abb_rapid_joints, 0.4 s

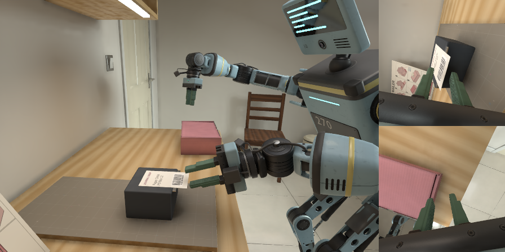R joints 131 39 -85 64 96 -95 2, 651 -313 1012, 12 13 -98, 41 -91 -7, 30. L joints 108 58 -87 98 15 -31 -16, 719 307 947, 94 -18 -29, -29 4 -96, 32. Torso joints 356. Base. Camera 789 809 1228, -12 -95 -29, -99 12 1
T_ROB_R: MoveAbsJ [131.3,39.4,-84.9,64.0,96.3,-94.7,2.0], vmax, fine, tool0;
T_ROB_R: g_MoveTo 29.7;
T_ROB_L: MoveAbsJ [108.4,57.9,-87.0,97.9,14.9,-30.7,-15.7], vmax, fine, tool0;
T_ROB_L: g_MoveTo 31.7;
Set_torso [355.7];
Set_base [0.0,0.0,0.0];

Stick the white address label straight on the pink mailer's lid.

T_ROB_R: MoveAbsJ [131.6,39.5,-84.8,64.1,96.3,-94.9,2.1], vmax, fine, tool0;
T_ROB_L: MoveAbsJ [109.9,54.4,-89.4,92.5,14.3,-28.5,-14.5], vmax, fine, tool0;
T_ROB_L: g_MoveTo 27.7;
Set_torso [353.7];
